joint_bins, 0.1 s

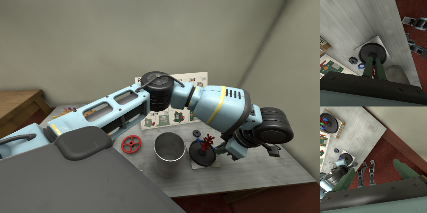R joints 138 37 -82 77 -76 115 -136, 535 -258 384, 0 0 -100, 0 -100 0, 110. L joints 116 0 -97 80 88 -97 -15, 483 -20 106, 3 25 -97, -100 8 -1, 9. Torso joints 425. Base. Head 36 41. Camera 172 49 522, 61 44 -66, 59 -81 0

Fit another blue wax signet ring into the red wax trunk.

128 128 128 128 128 128 128 255 128 129 128 129 128 128 129 14 128 128 128 128 128 128
